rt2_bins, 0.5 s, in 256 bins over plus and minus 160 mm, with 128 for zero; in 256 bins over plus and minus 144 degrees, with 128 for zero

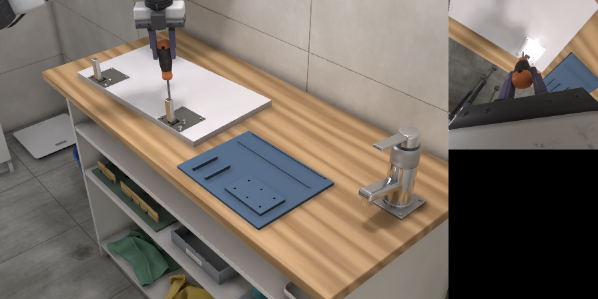R 762 277 198, 0 -1 -100, 93 -37 0, 31. Camera 481 -944 778, 27 78 -57, 94 -35 -4

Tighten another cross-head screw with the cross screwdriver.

0 127 131 128 128 128 79 205
